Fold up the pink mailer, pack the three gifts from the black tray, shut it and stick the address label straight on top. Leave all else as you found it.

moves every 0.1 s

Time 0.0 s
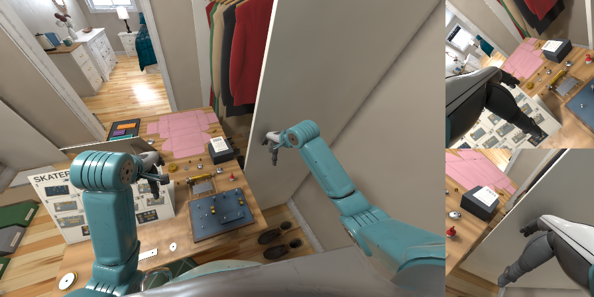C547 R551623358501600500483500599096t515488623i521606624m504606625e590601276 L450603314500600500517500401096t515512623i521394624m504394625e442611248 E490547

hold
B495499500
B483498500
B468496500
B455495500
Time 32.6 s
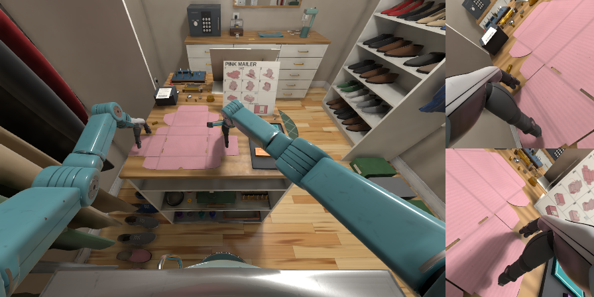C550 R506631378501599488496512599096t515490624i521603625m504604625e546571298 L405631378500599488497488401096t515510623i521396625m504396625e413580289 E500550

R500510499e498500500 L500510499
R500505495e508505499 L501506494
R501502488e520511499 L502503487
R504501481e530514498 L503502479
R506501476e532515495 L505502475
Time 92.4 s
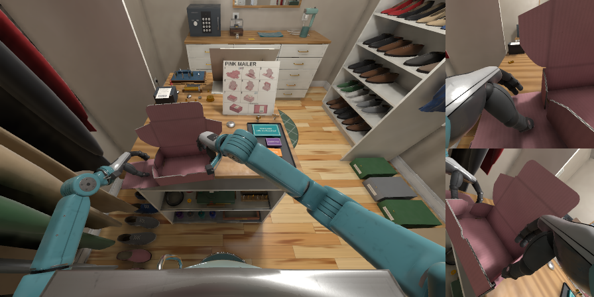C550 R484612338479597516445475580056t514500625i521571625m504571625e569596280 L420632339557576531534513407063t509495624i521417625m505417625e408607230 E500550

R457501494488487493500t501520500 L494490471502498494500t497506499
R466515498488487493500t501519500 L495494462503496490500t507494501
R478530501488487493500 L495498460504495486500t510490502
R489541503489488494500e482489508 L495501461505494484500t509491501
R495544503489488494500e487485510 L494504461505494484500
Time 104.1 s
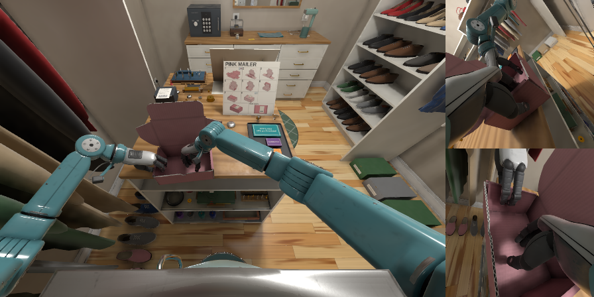C550 R469634337499598480419510557034t515522625i521571625m504572625e549581294 L437627330520597514404522485010t515465623i521441624m504440624e391592254 E500550

Rm500512504 L500497500500500497500t504467485i499519492m500509497
L501497500500500496500
L501497501501500496500m500507498
L501497501501500496500m501507497
L501497501500500497500
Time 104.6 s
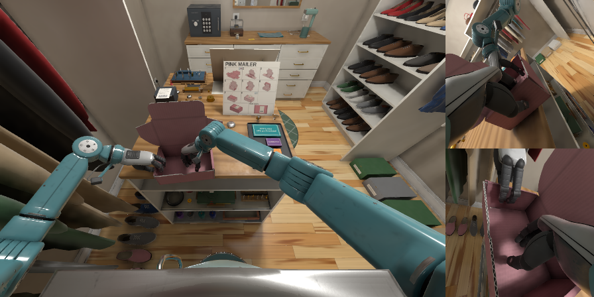C550 R469634338499598481419510557034t515522625i521571625m504571625e549581294 L436627330526595515405528485004t516462623i522444624m505442624e392593253 E500550

L501498501500500498500m500508496
hold
hold
L502500501499500505500
L503503501498500511500t502476489i498512495m501506497
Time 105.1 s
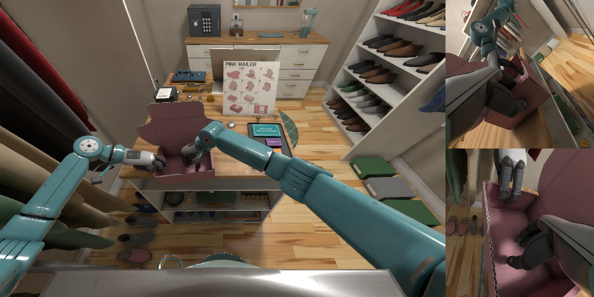C550 R469634338499598481419510557034t515522625i521571625m504571625e549581294 L436627330524596515405526485004t516462623i522444624m504442624e391593254 E500550

L504504501498500514500t502479491i498510496m501505497
L504505501498500515500t501482493i498508497m501503498
L503506501497500515500t501484494i499506498m500502499
L503507501497500514500t501485495i499505499
L502507501498500509500t501486495i500504499m500501500
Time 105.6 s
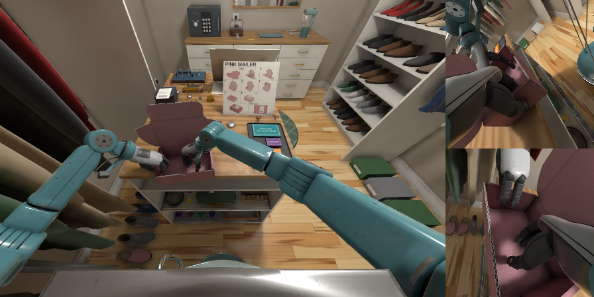C550 R469634338499598481419510557034t515522625i521571625m504572626e549581294 L437629330496599511401498484005t516463623i521444624m504443623e391590259 E500550

L501507501t500487495
hold
Rm500511503 Lt500488496i499504499
Lt500491497i499503499m500501500
L500505501t500497499i500501500
L501504501t500501500i501500500m500499500
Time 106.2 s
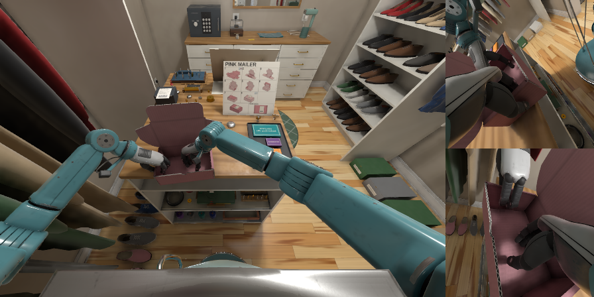C550 R469634338499598481419510557034t515522625i521571625m504572626e549581294 L437629330495599510401497484006t516464623i521444624m505443623e391590260 E500550

L500503500t500501500i501499500
Rm500510503 L500500500500499500500t500501500i500498500m500497500
L499491500500494496500t500501500i500497500m500497500
L498480500500488492500t500503500i500496500m500496500
L497475500501484489500m500498500e494502485
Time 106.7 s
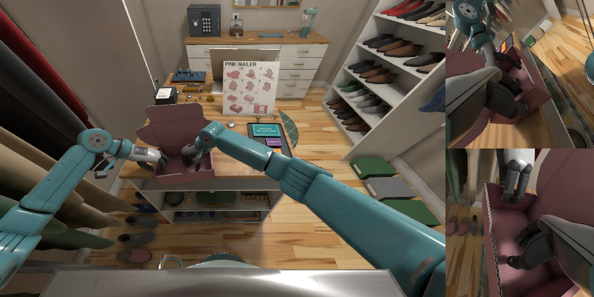C550 R469634337499598480419510557034t515522625i521571625m504572626e549581294 L437623330502599511404504473014t516468624i521440624m505439623e390590257 E500550

L498476501501484489500
L498482503501484491500t500502500i500497500m500498501
L498488505502484493500t500503501i500496501m500497502
L499493507502483494500i500496501m500496502
L499495508502482494500t499502500
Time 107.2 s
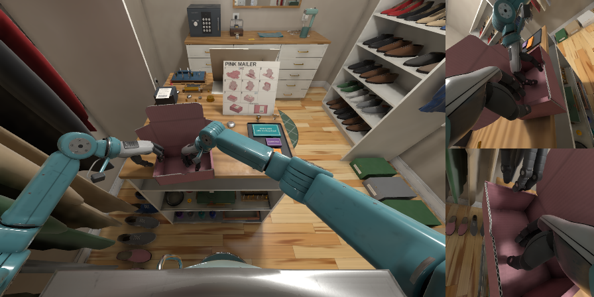C550 R469634337499598480419510557034t515522625i521571625m504572626e549581294 L437615332512598516419519445022t516472624i522435625m505435625e388592250 E500550

L499496508503482494500i500498500
Rm499509503 L499496508503482495500
L499496508503482495500
L499496508503482494500
L500496508503482494500e517515491
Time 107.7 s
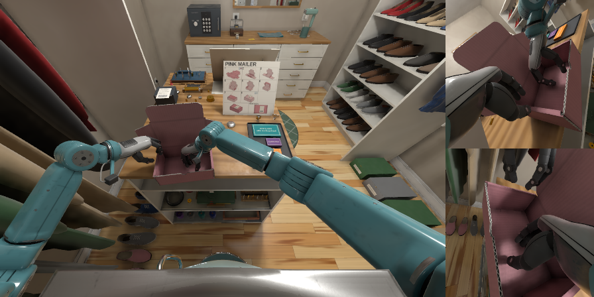C550 R469634337499598480419510557034t515522625i521571625m504572625e549581294 L436612336516595526444530423023t515472624i522434625m505434625e392596243 E500550

L500496508502481495500
L501498507502481495500
L503501506503482494500
Rm500509503 L503505504503483495500
L502510501502485496500
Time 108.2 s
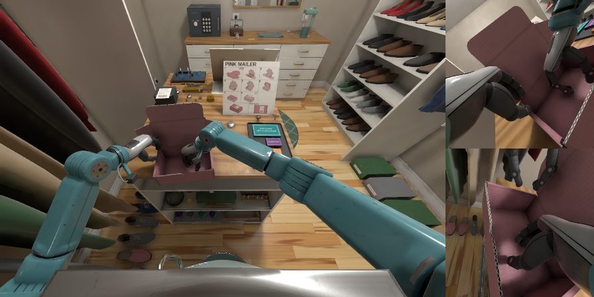C550 R469634337499598480419510557034t515522625i521571625m504572625e549581294 L437613339515592535475538411023t515472624i522434625m505434625e404605239 E500550

L501512500502491497500
L500513500
L499513501500499500500
Rm500508502 L499515501t500503501
L499514502
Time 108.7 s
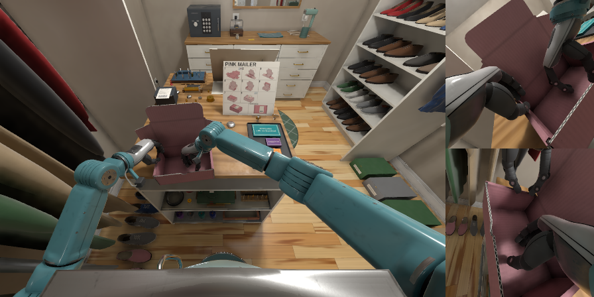C550 R469634338499598480419510557035t515522625i521571625m504573625e548581294 L438617339515592537482539410017t518466622i522434625m505434625e409608235 E500550

Rm500507502 L499510502t498508503
Rm500507503 Lt495509502
Lt494509502
L498502501t493511502
Rm500506503 L497493501
L496484500t492511501
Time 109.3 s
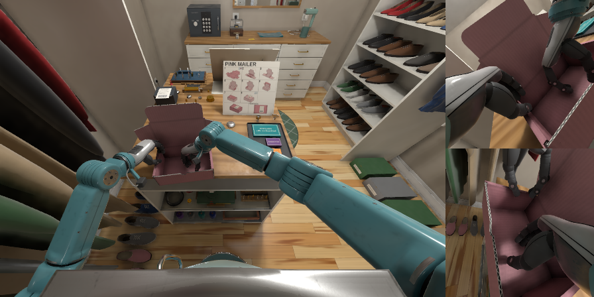C550 R469634337499598480419510557035t515522625i521571625m505573625e549581293 L438617340515592537482539410023t518472625i522434625m505434625e410608235 E500550

Rm499506503 L496487500500501501500t492509500
L496498500t493506500
Rm499506503 L498506500t501498499
L499511500t503495499
Rm499505503 L500516501t503495499
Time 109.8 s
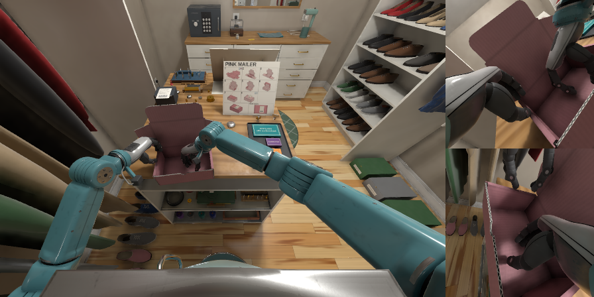C550 R469634338499598480419510557035t515522625i521571625m504573626e549581294 L436614339515592537481540410026t513475624i522434625m505434625e408608236 E500550

L500518502t503497500
L501516502t502500501
Rm500504502 Lt501505502
Lt501509503
Lt501512504
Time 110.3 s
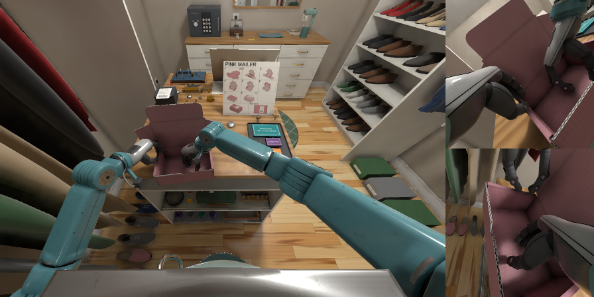C550 R469634338499598481418510557035t515522625i521571625m504573626e549581294 L436616339514592538481540410015t515464621i522434625m505434625e408608235 E500550

Rm500503502 L500508502t500514504
L497498498t500515504
R502505499t500504500i500498500m500498501 L491486494498500499500t500517504
R503491497t500505499i500496500m500495500e506492506 L482481490495498495500t500516503e488494499
R504474495t500505500e511485511 L475482487492496490500t500503500
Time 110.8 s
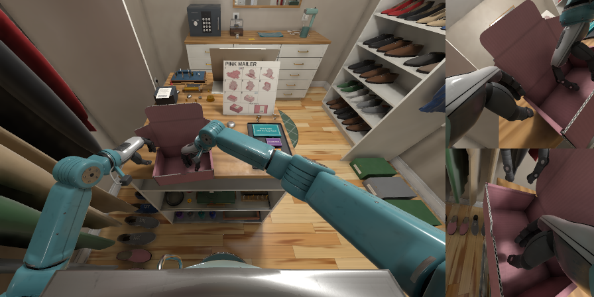C550 R469631336500598480419512557028t516526624i521568625m504569626e550580294 L431610335518593533485536408032t516481626i522434625m505434625e405606234 E500550

R502458495498504501500t500504499i500499500m500497499 L471486486490495488500t500495499
R504453495497509504500t500511498i500495499m500497499 L469488488489495488500t499492498
R514457498497513506500t500502499i500499500 L469488494489494488500t499494499
R526466500497515507500t500506499i500495499m500496499 L471487503489494488500
R537479503496516508500t500495501i500501501m500500501 L480487516489495488500
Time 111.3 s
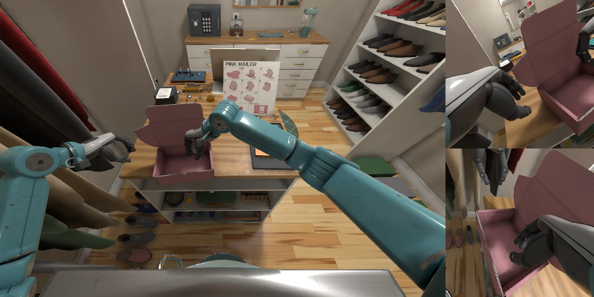C550 R477610335486596477431507572017t516533623i521564625m504565625e562577297 L416604332537591517501518402024t515473624i522434625m505434625e396600236 E500550

R544490506496516508500m500501500 L488487527489495488500
R548495508496516508500 L493489533489494488500
R548495508496516507500m500501500 L495490534489494488500
R547494507496516507500 L495490532490494488500
R545494509496516508500 L496491528491495490500
